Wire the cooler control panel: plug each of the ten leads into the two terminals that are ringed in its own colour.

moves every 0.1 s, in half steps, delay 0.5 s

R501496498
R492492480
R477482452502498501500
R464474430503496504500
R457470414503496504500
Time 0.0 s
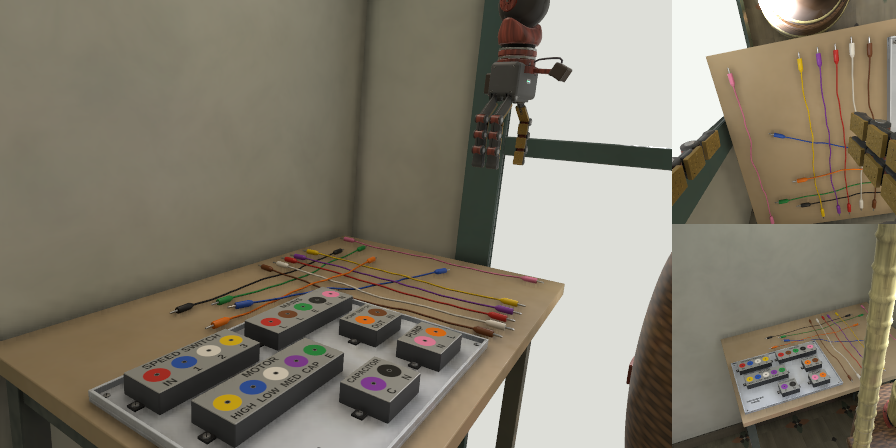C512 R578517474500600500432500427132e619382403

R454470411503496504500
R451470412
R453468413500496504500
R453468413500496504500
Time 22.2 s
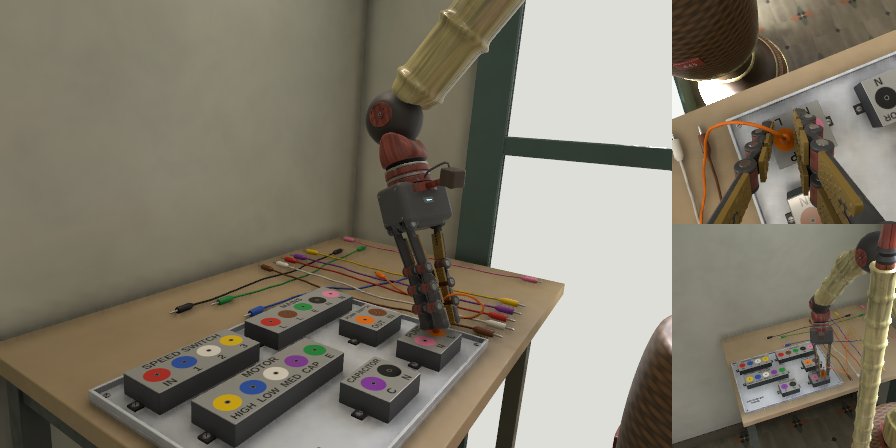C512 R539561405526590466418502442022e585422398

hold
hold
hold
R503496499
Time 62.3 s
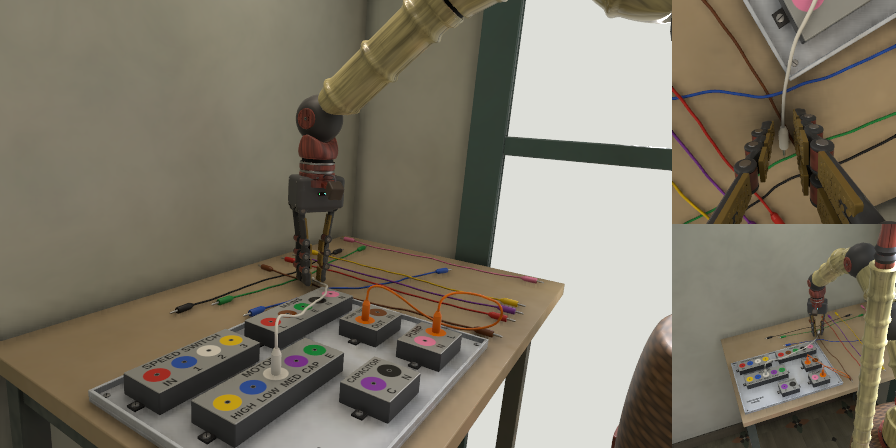C512 R494571467500600500410500456022e566441419

hold
hold
hold
hold
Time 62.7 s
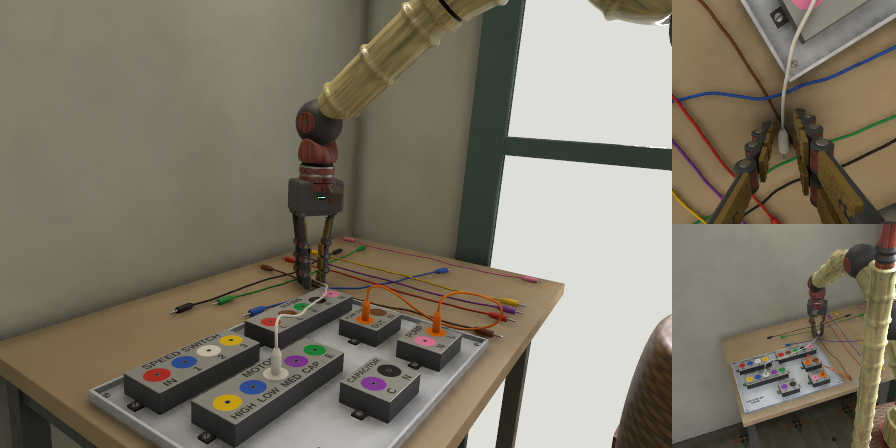C512 R493572467500600500410500456022e566442420

hold
hold
hold
hold
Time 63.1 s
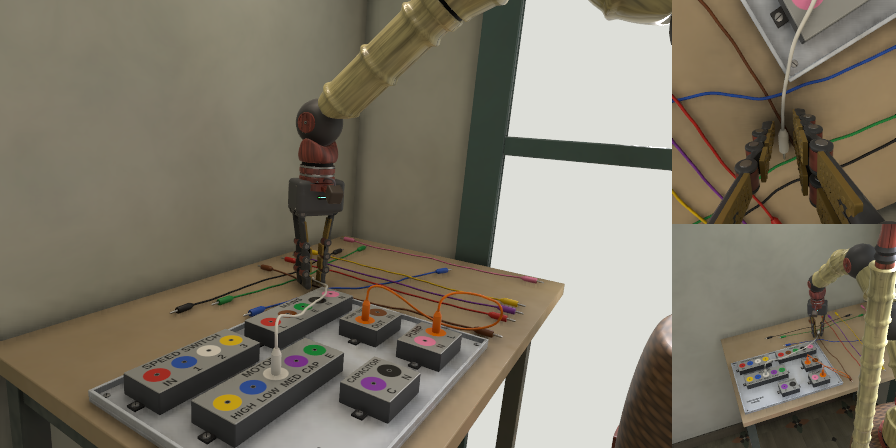C512 R493572467500600500410500456018e566442420

hold
hold
hold
hold
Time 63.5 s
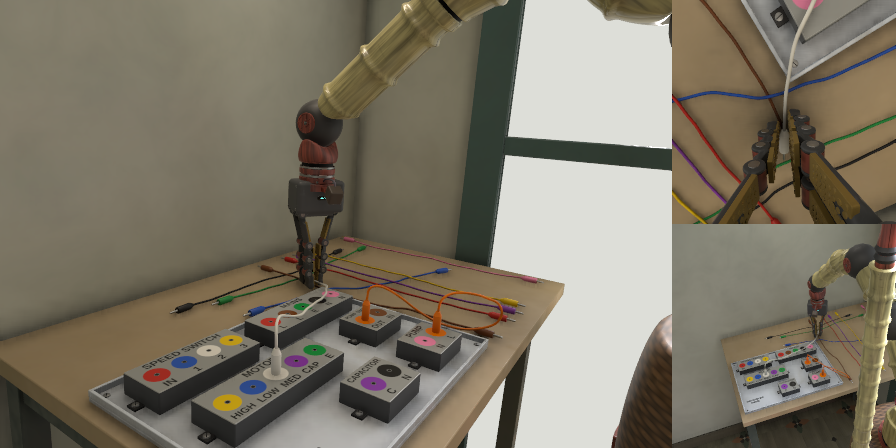C512 R493572467500600500410500456009e566442420

hold
R501460494496502498500
R499420488495502497500
R495388484492500498500
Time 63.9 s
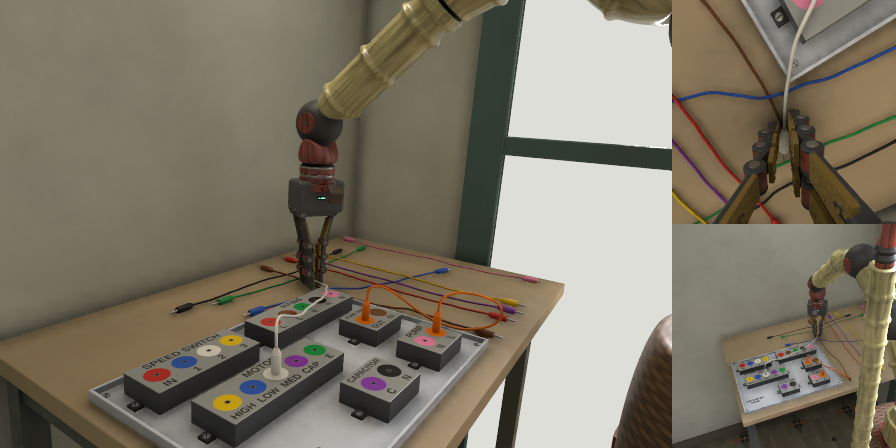C512 R493572467500600500410500456009e566442420

R494382477491500495500
R487388460488502494500
R480402438482504491500
R474426416476502490500
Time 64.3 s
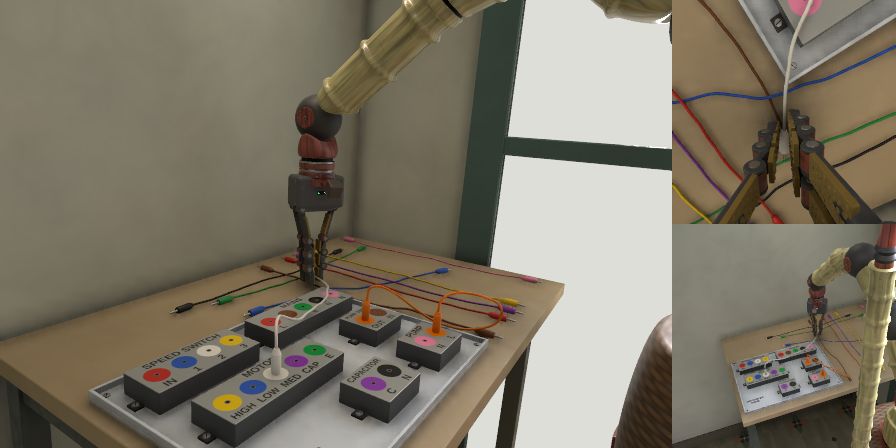C512 R493567466501600498410500457009e566441419

R471450399472502488500
R469472387472504488500
R469488382471504487500
R467494381470504489500
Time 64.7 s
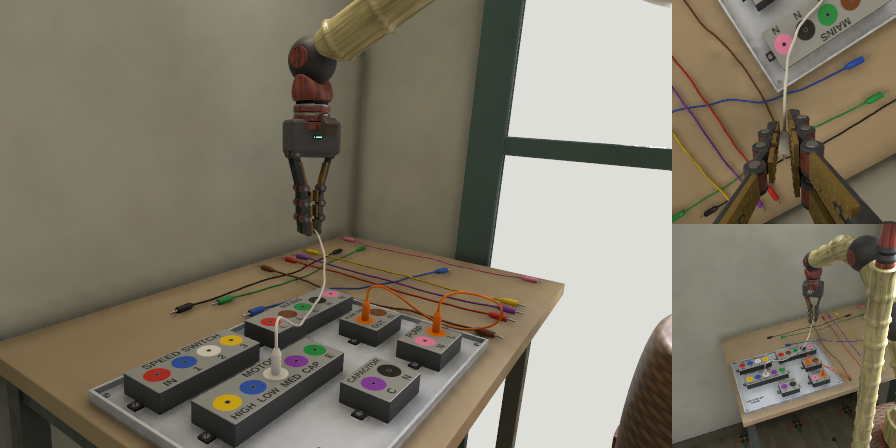C512 R491543459504600491409500458009e570433415

R469496382470504489500
R469496382472504490500
R467496381472506490500
R469498382470506489500
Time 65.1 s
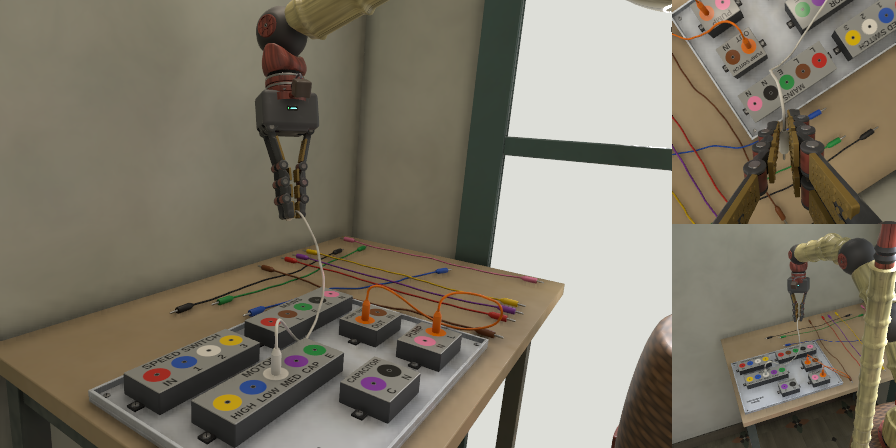C512 R484535437513595473408501460009e566434410

R469504387469504491500
R470520397469504491500
R473538409471504492500
R477558436475506492500
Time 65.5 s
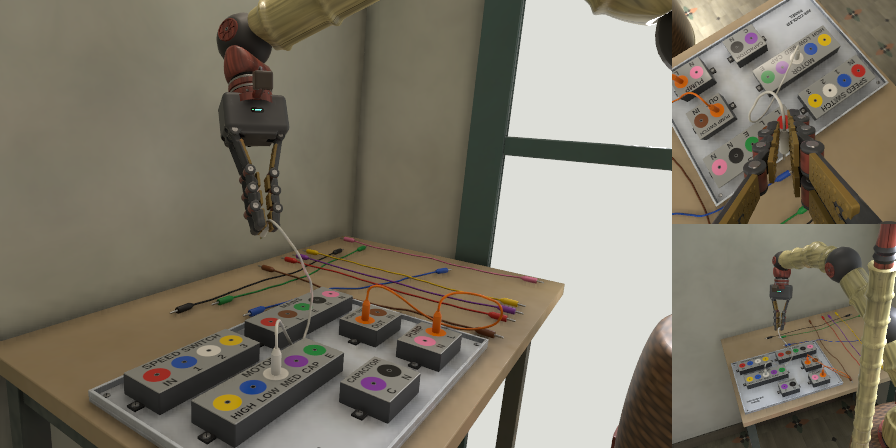C512 R476534411520586453407501462009e557441406

R483570464480504494500
R491566486486504497500
R497552496489502499500
R502526501496502500500
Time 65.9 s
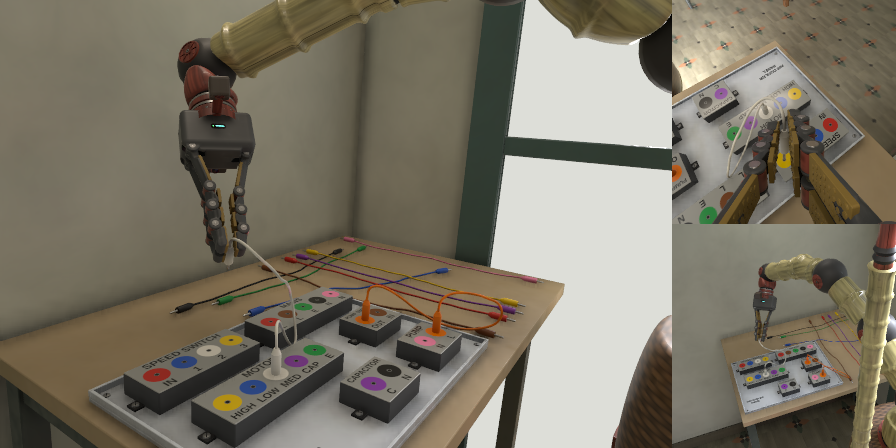C512 R469538388525573436406501465009e548450402

hold
hold
hold
R503498499
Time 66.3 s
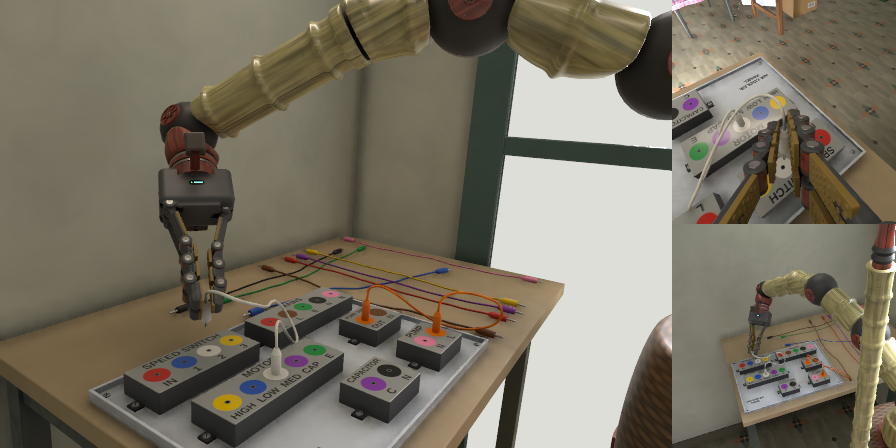C512 R465552381526562426406500467009e540465403

hold
R505504498504500502500
R508514497512500504500
R511520497513500505500
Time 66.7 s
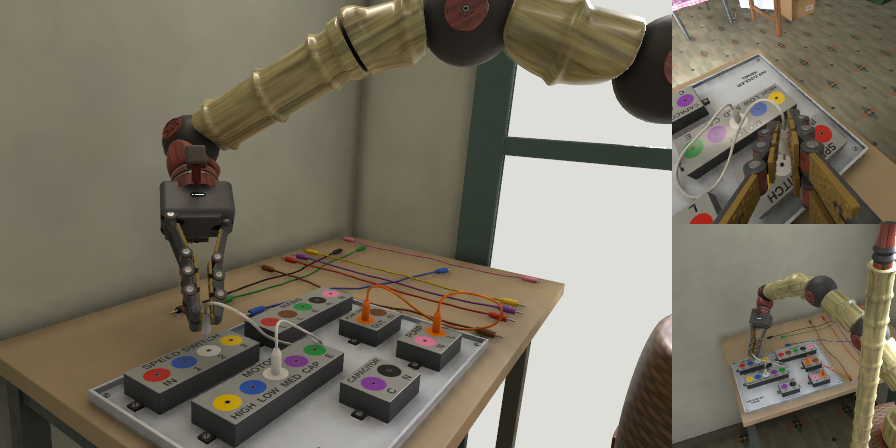C512 R465554381526561425405500468009e539468404

R507518499
R504512502
R503508504
hold
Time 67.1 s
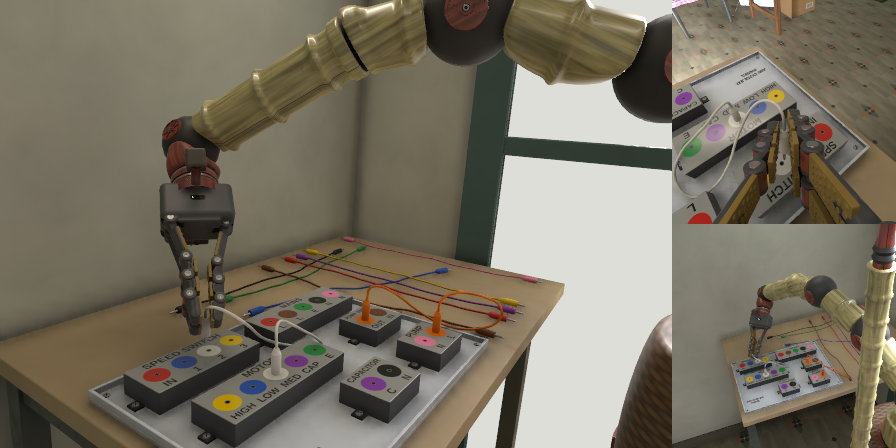C512 R465556381525563427405500468009e540467403

hold
R503502504
R503494504
R504486502
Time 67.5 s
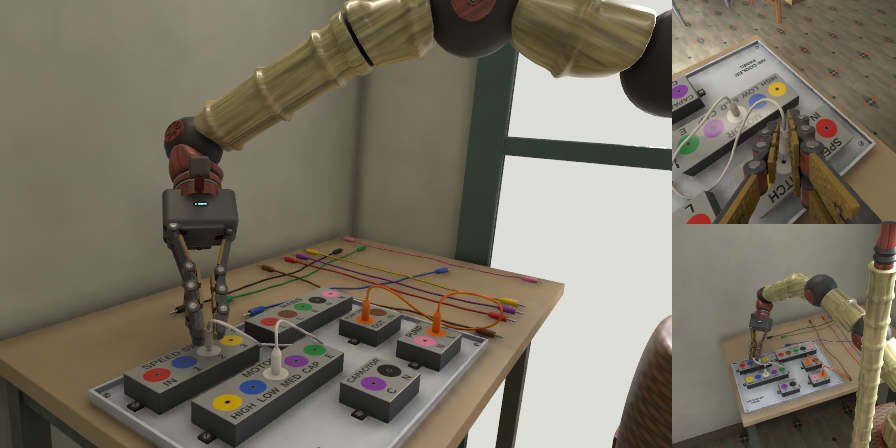C512 R466558381524567430405500467009e540466402

R505476498
R506478497
hold
hold
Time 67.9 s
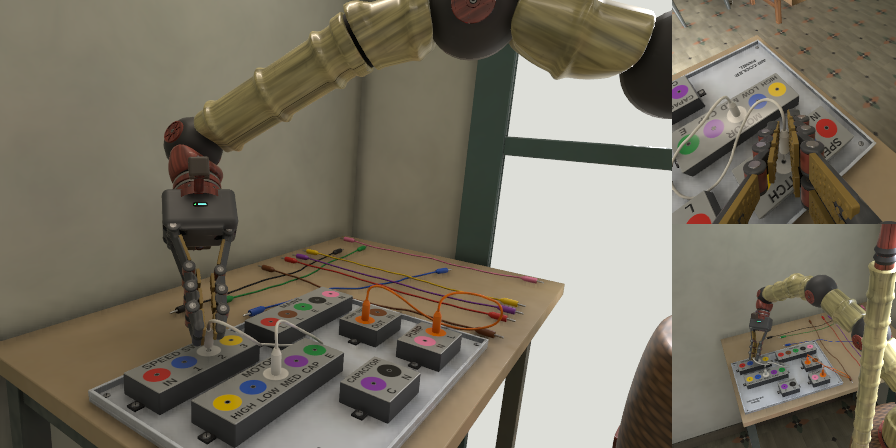C512 R466558381524567430405500468009e540466402

hold
hold
hold
R504494500
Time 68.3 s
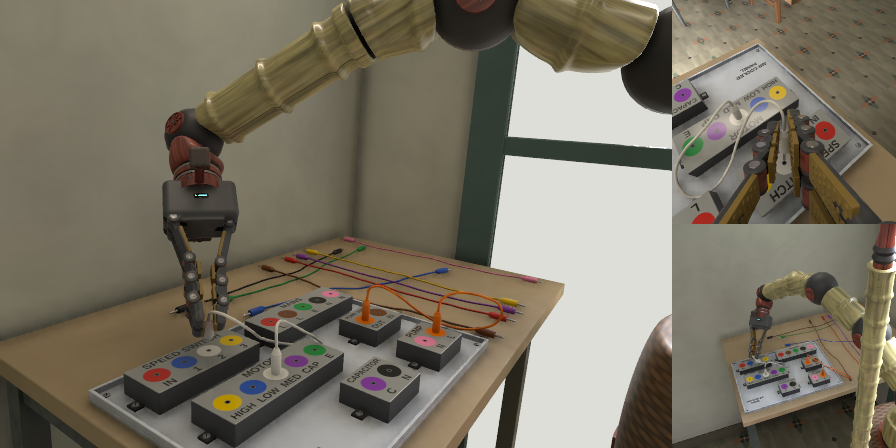C512 R466556381524567430405500468009e541463401

hold
R504494502
hold
hold
hold
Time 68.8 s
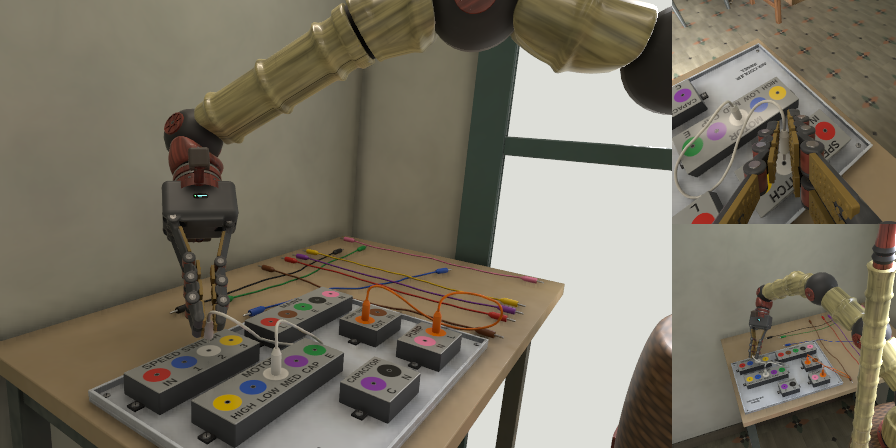C512 R466556381524567430405500468009e541463401

R503506499498500499500
R504516500496500500500
R504520502
R502516501
R503506499500500500500
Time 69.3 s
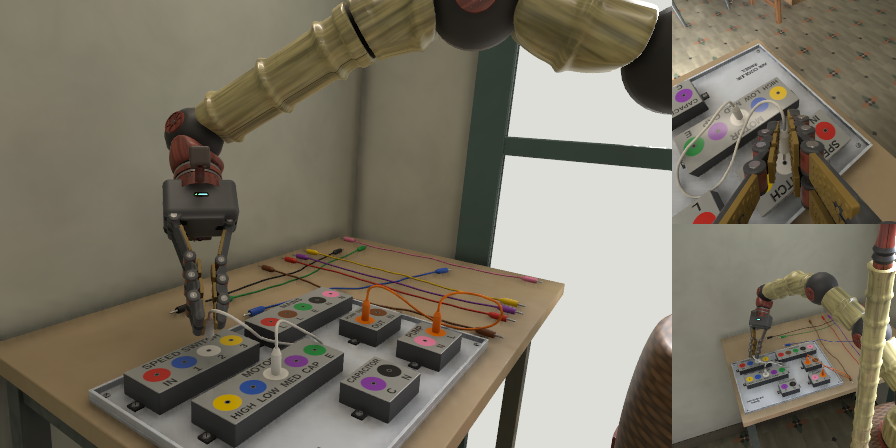C512 R466555381524567430405500468009e541463402

R503504499
hold
hold
R502504501504500502500
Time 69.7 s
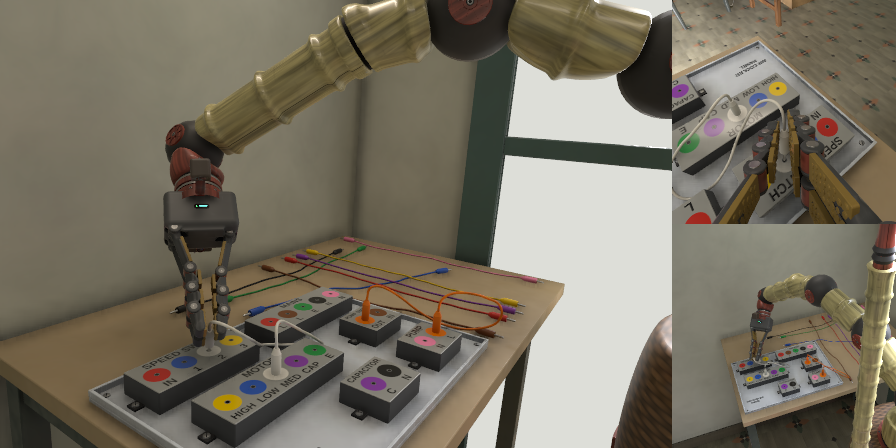C512 R466559381524565428405500467009e540466402

R503504504508500502500
R502504505517500507500
R501504507527500509500
R500504509533500510500
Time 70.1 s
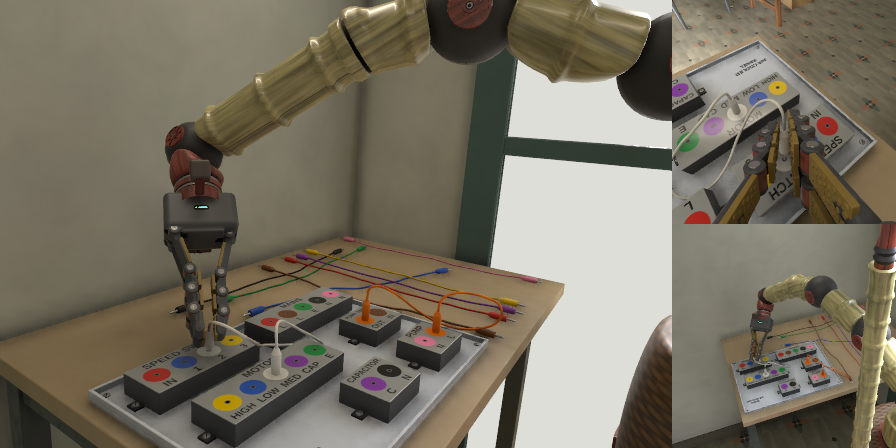C512 R466559381525565428405500467009e540467403

R502504510536500512500
R502506510536500512500
R503508508536500512500
R502508505538500513500
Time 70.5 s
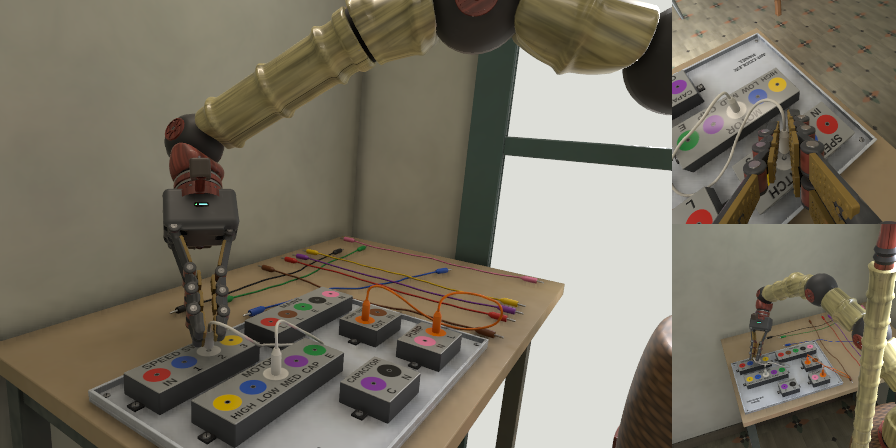C512 R466559381523571434405500467009e541464401

R502508505536498512500
R503506504522498509500
R504502502509500505500
Re488500501
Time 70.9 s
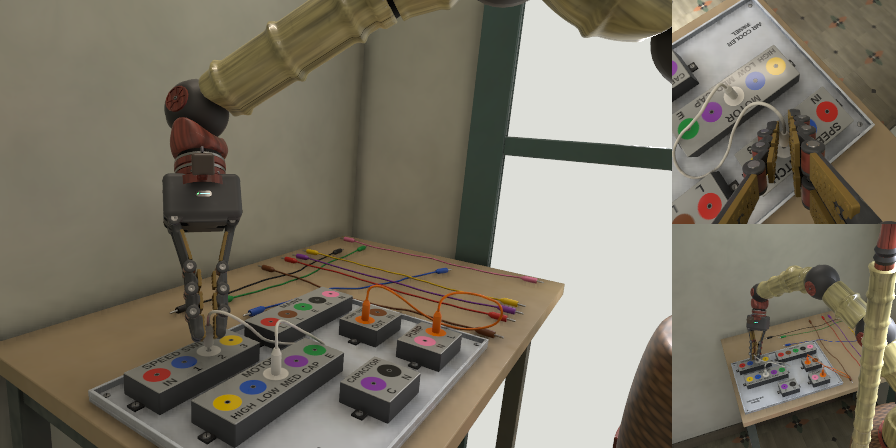C512 R466559382516587453405500468010e546452394

hold
hold
R503498504494500499500
R502498505488500498500
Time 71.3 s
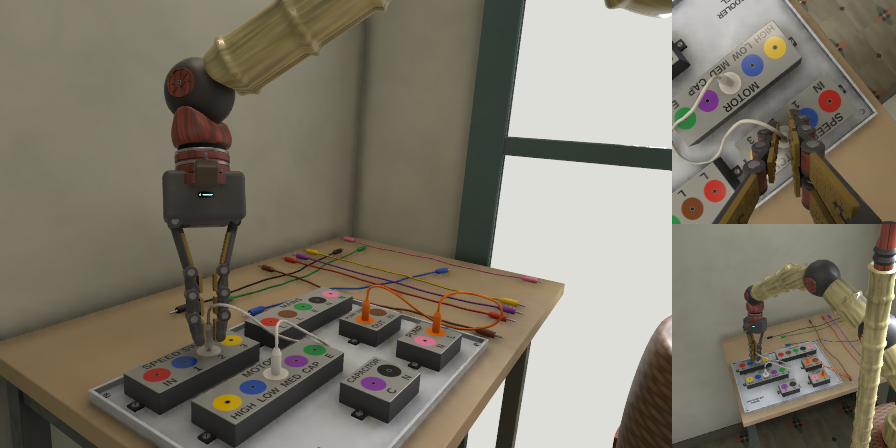C512 R466560383510595472406500467009e550444387

R503504504489500499500
R504510500
R505512498
R505514498
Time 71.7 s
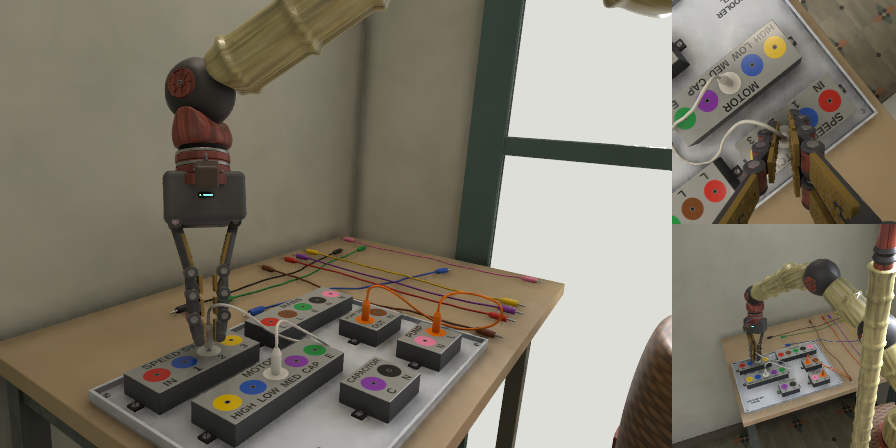C512 R466560383510595471405500467009e550444387

R505512498
hold
hold
R505510498
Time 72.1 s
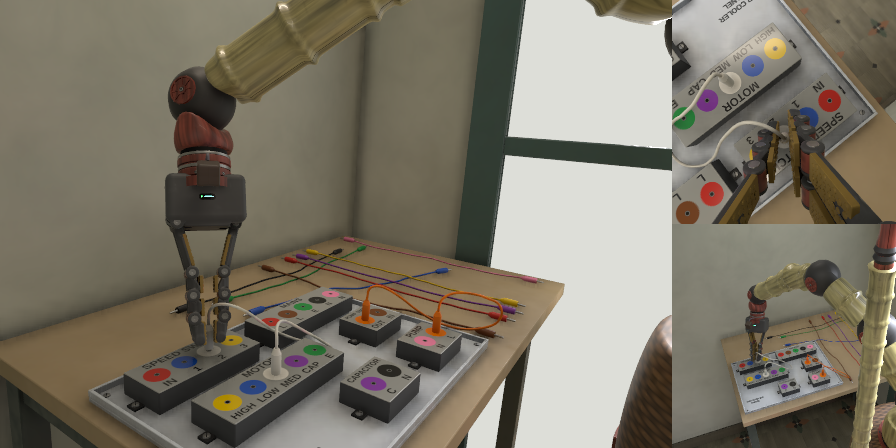C512 R466561384511593465405499467009e549446390

R505514498
hold
R505512498
R503504499
R503496499
R502494501
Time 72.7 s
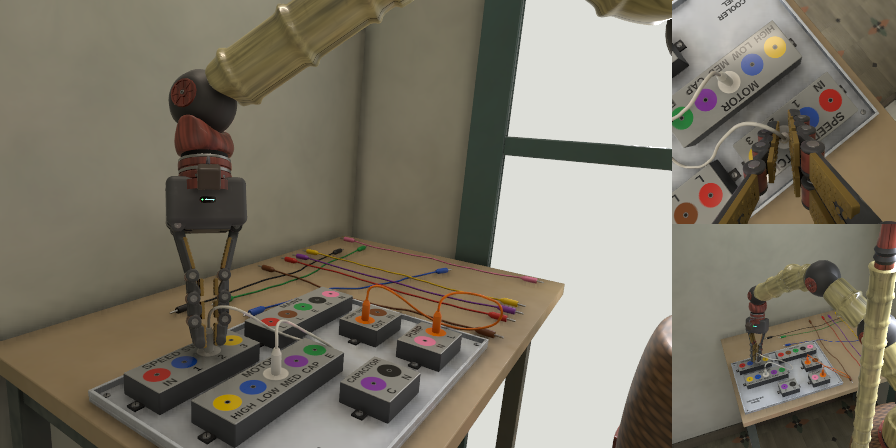C512 R466562384511593465406499467009e549446390

hold
hold
R503494499502500501512
hold
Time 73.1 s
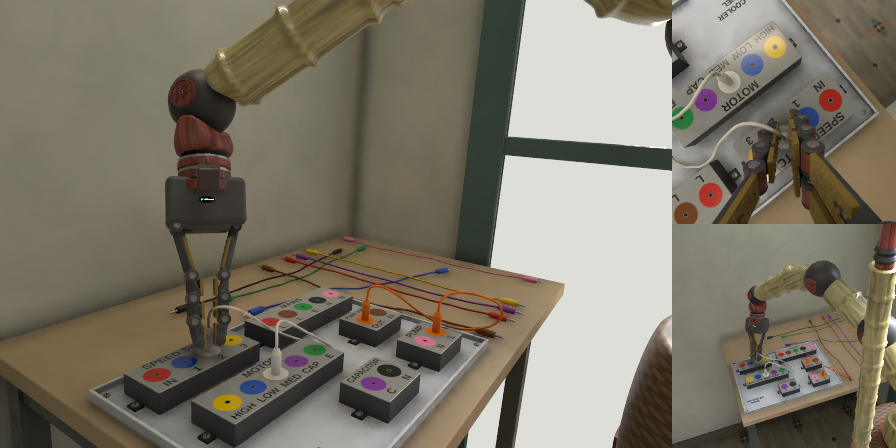C512 R466562384511593465406499467009e549447390

hold
hold
hold
hold
hold
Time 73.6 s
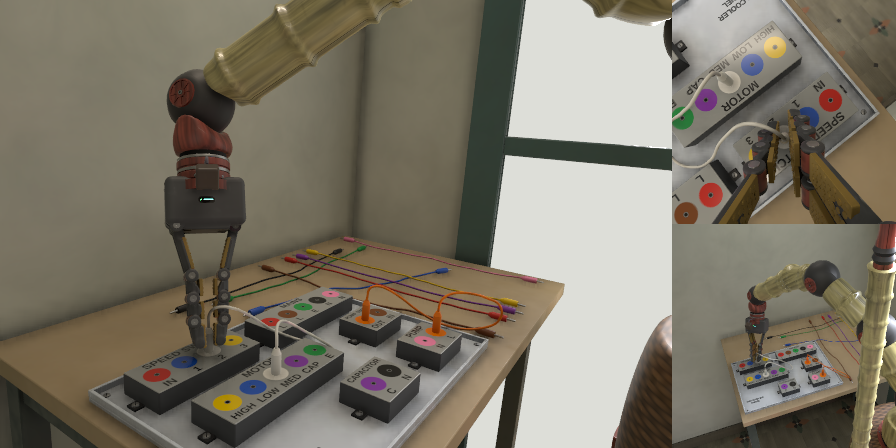C512 R466562384511593466406499467009e549446389

hold
R500496509
R494492524
R493490526
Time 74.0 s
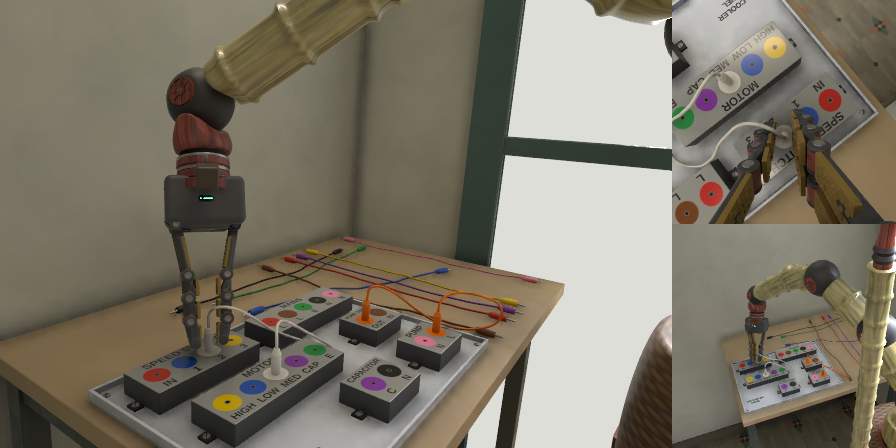C512 R466561384511593466406499467021e549446389

R499492515
hold
hold
hold
R498460517
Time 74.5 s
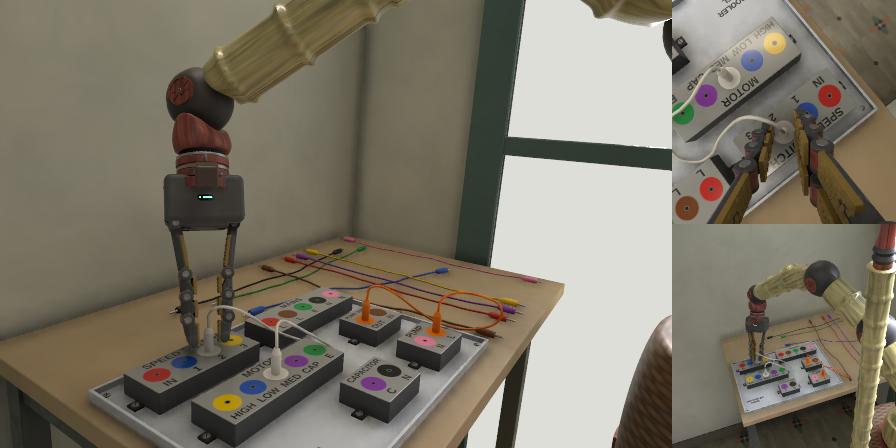C512 R465561386511593466406499467021e549447390

R495422531505504503500
R513392532521520507500
R540392523537538508500
R571408523540554505500
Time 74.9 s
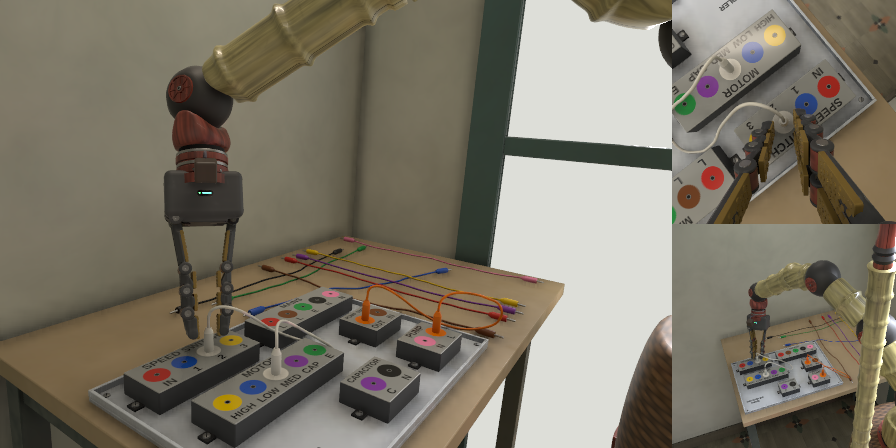C512 R464561388511593466406499467021e548447391

R596440532533568501500
R610470544522574498500
R617486547513576496500
R619496548510576494500
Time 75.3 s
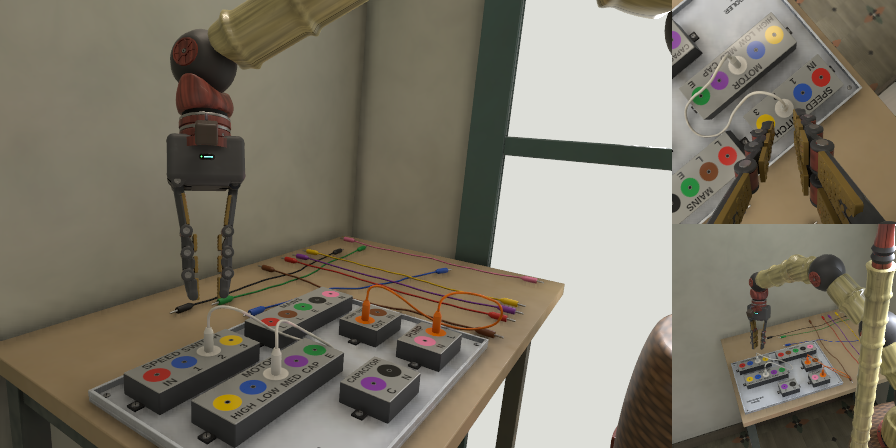C512 R464548393507596472404500474021e555439391

R620498547508574493500
R620498547506574492500
R620498547504574493500
R620498547504572493500
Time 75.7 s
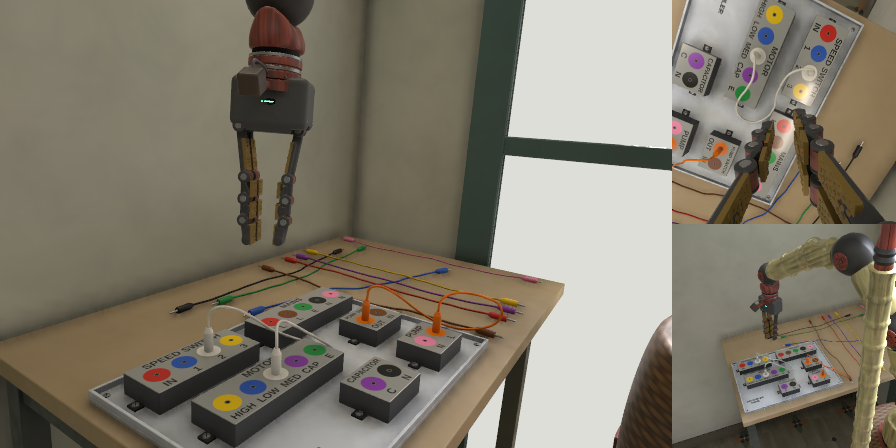C512 R483533399497600494402498521021e578418385

R621498549503572490500
R621500549503572490500
R619502548503572490500
R617516547500570491500
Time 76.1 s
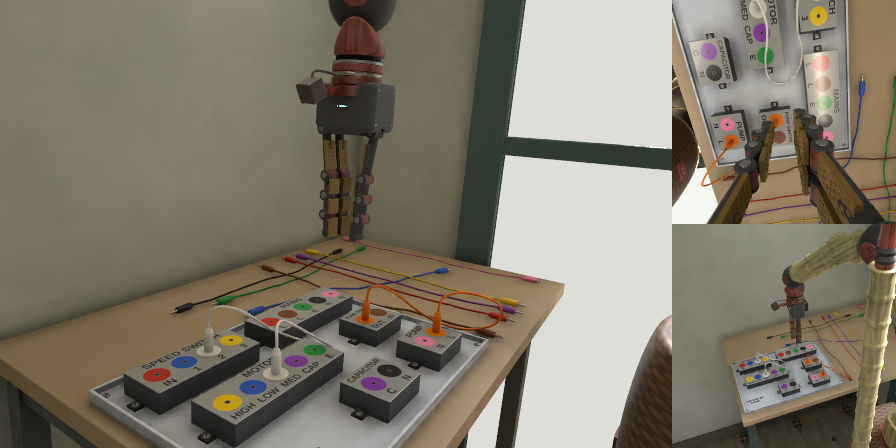C512 R508533410499600501429499570021e595409384

R614532546500568491500
R602556542499562488500
R587576536498552490500
R569590527497540492500
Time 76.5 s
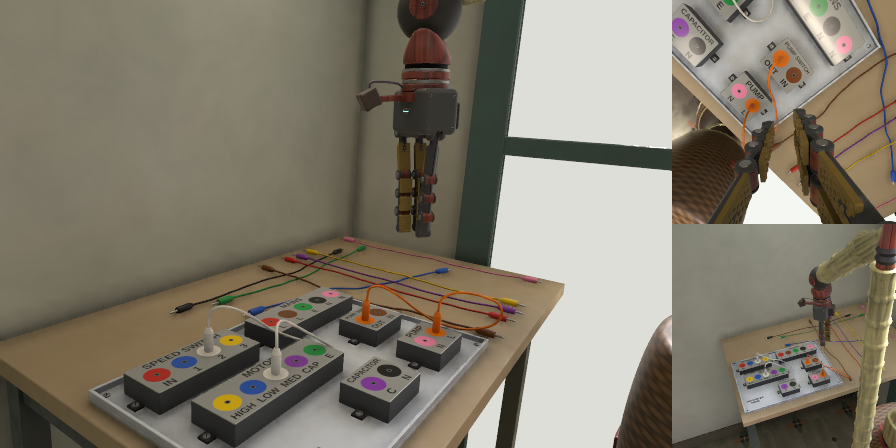C512 R534533420504600501476500597021e610405385

R553592519499532493500
R539576511501522494500
R528554508502514496500
R516528504
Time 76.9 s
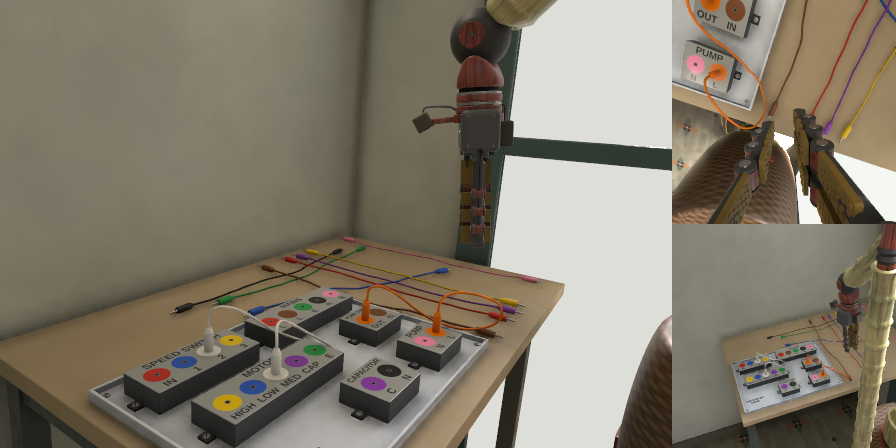C512 R558540430510599497526501597021e617404387

R506508501500502500500
R503498499
hold
hold
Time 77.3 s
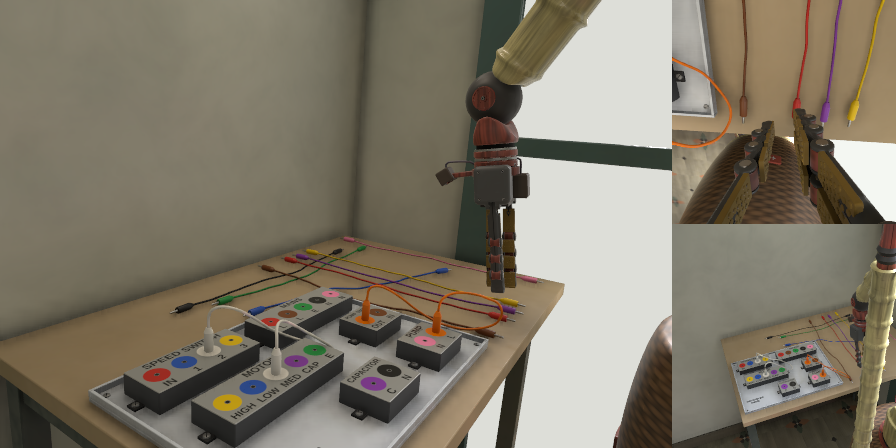C512 R569560435513599492549501587021e609410397

hold
R502500501
R500500500
hold
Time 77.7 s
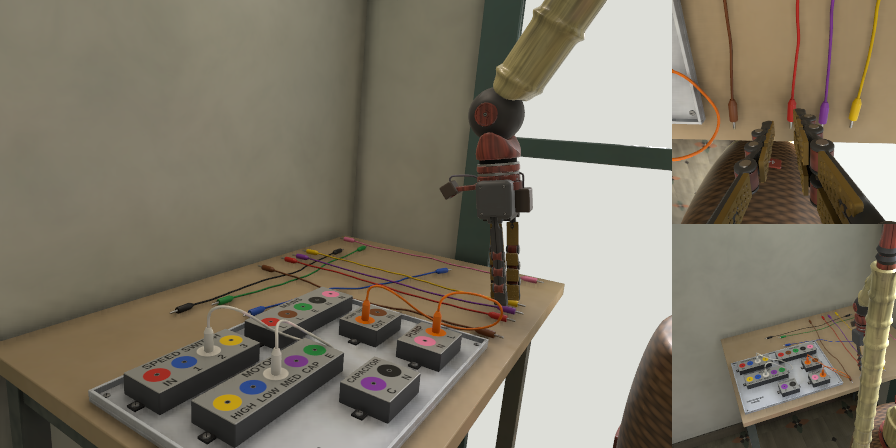C512 R571563436513599491551500586021e608411399

hold
hold
R515498497
R527498496500502500500
R522496496
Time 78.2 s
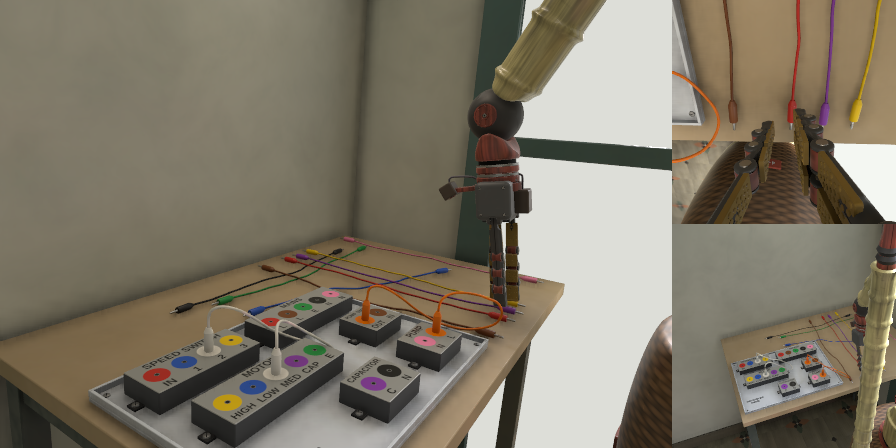C512 R570564436514599491551500586021e608411400

hold
hold
hold
R490510511505504507500
R481520519511506514500
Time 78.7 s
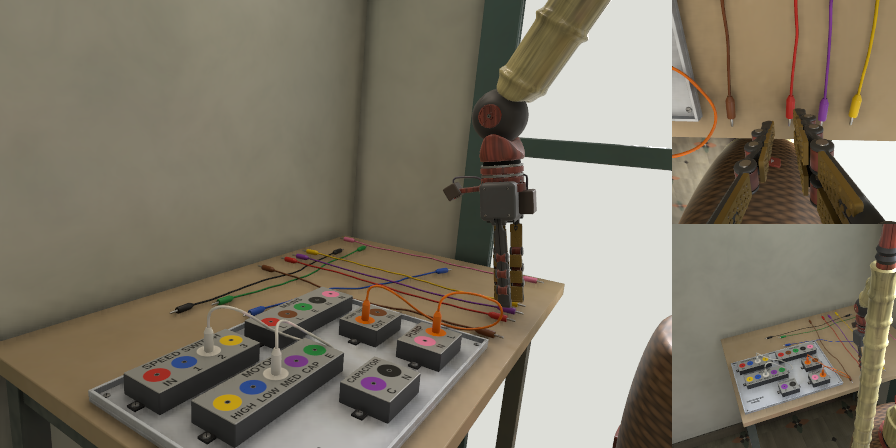C512 R573564435514599491552500585021e609411399

R479526523511508517500
R482526522510508516500
R489526512506504510500
R495522504503502506500
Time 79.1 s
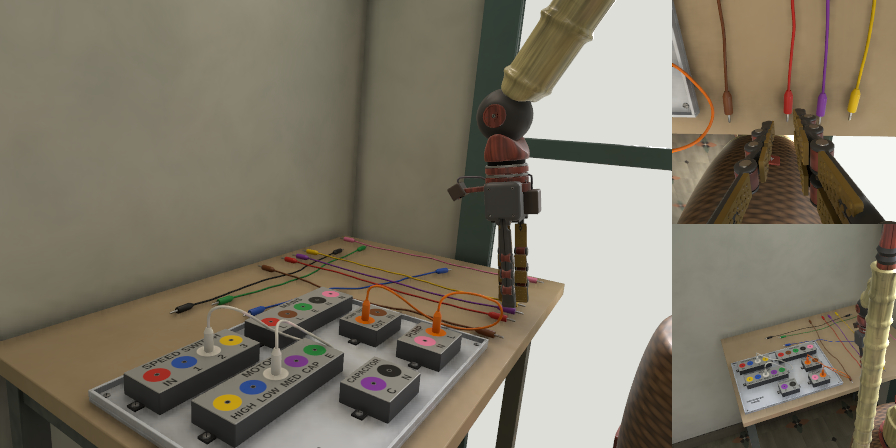C512 R574564435514599491552500585021e609411399

R500514500
hold
R503504499500500500478
hold
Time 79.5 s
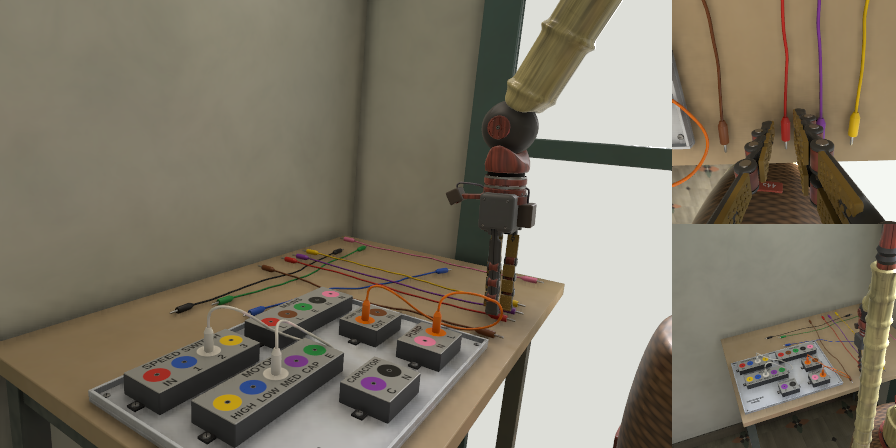C512 R569570439503600498557500582021e608413401

hold
hold
hold
hold
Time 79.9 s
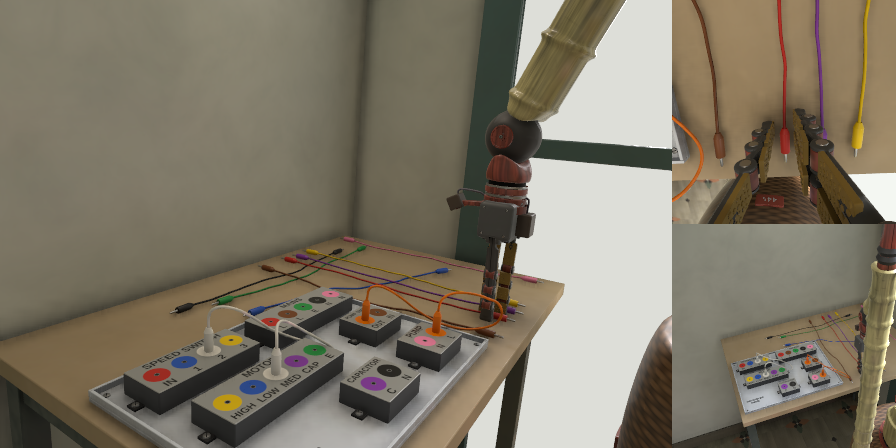C512 R568572440500600500557500582021e607414402

hold
hold
hold
hold
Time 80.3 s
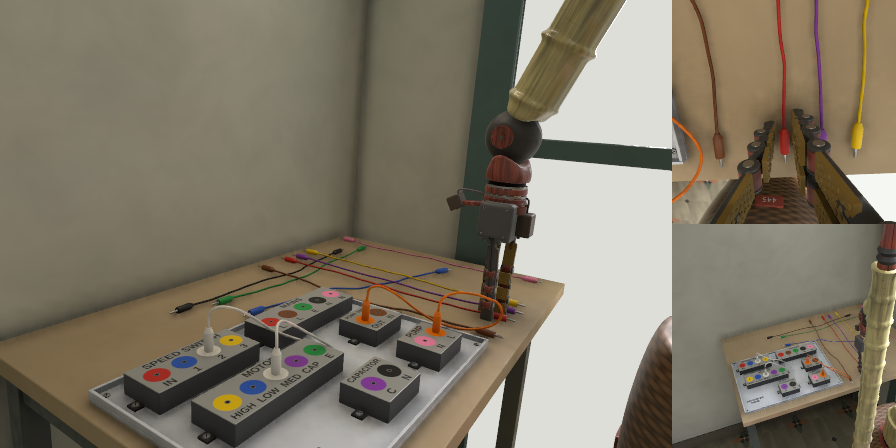C512 R568572440500600500558500582014e607414402

hold
hold
R497460496501492503500
R490418493503486504500
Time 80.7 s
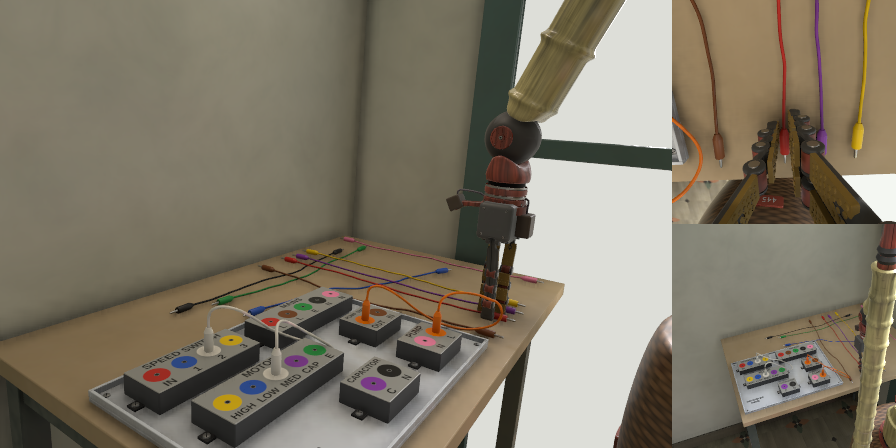C512 R568573440500600500557500582009e607414402

R483386489503480506500
R476378485504474509500
R458384476504462513500
R440400469504452518500
R422426459504444522500
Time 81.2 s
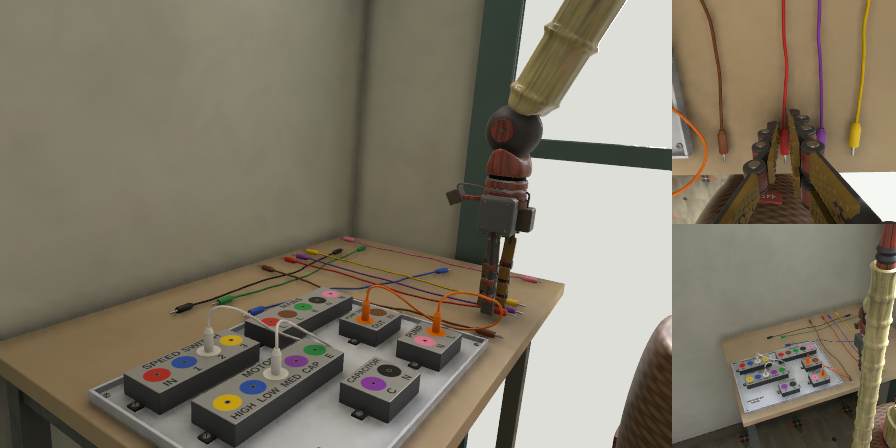C512 R567567440499600501554500584009e609412400

R411452454502438526500
R406476451497436528500
R404488450494434529500
R404494450492434529500
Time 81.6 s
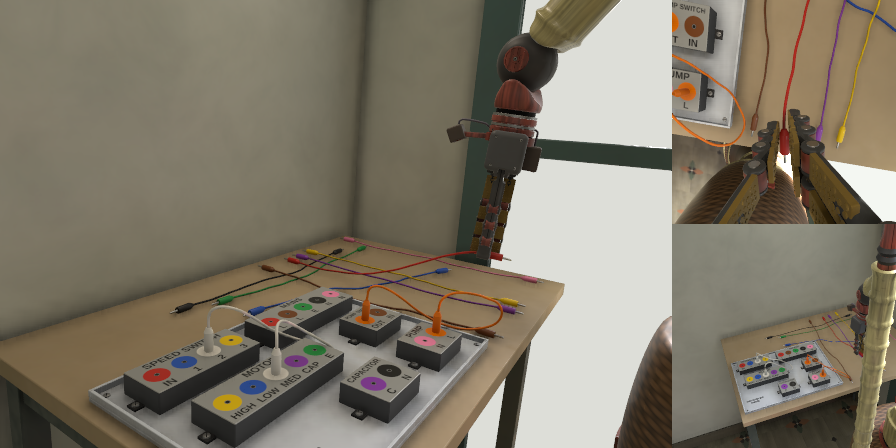C512 R560543435490599504533499594009e624404384

R406494451490436528500
R405494453486436527500
R405496453484436526500
R402496454481436524500
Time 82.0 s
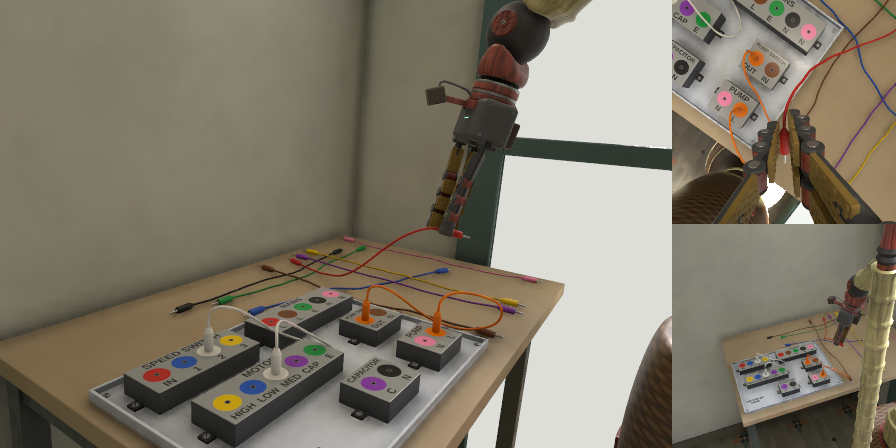C512 R540534426472596496488500599009e627403380

R404496455480436521500
R408502457476438519500
R410508460476440517500
R418522467476442512500
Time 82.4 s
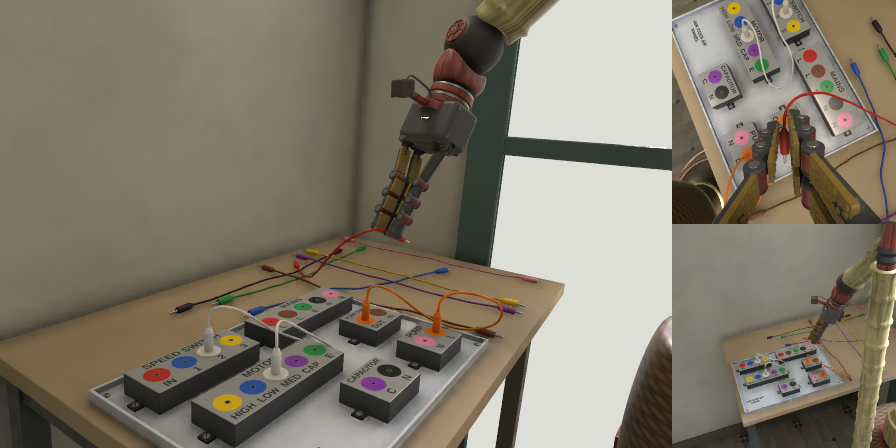C512 R519534415463589473443501582009e616407387

R430536475477444510500
R445556485478450507500
R461568493479458505500
R479568501485468503500
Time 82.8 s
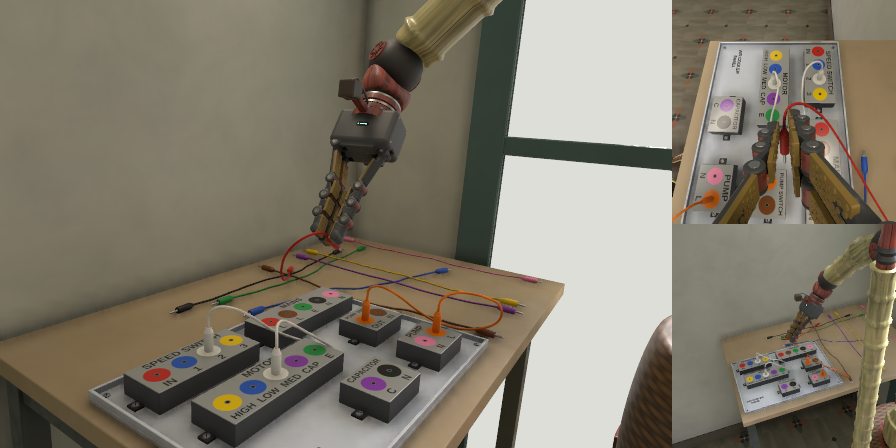C512 R498535406471578444412501547009e594417399

R493554505490480502500
R501526503495490502500
R504506500
hold
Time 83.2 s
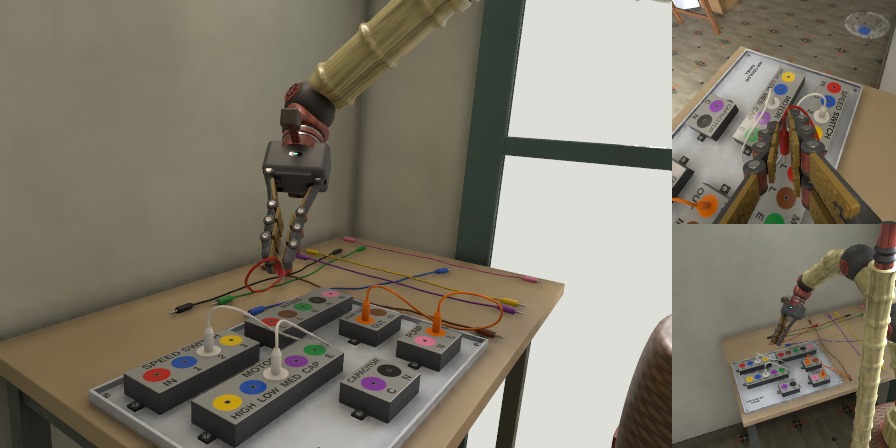C512 R483545401495566425400501508009e568438410

hold
hold
hold
hold
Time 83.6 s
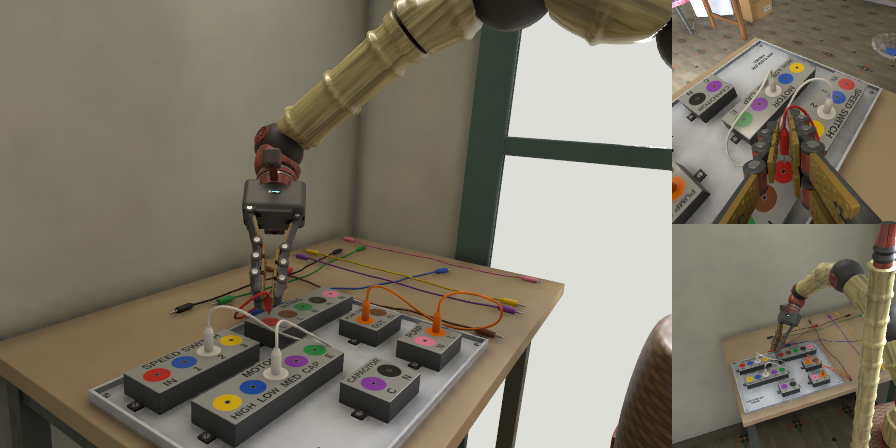C512 R481555402505561421400500494009e556455415

hold
hold
R502498501
R503508504
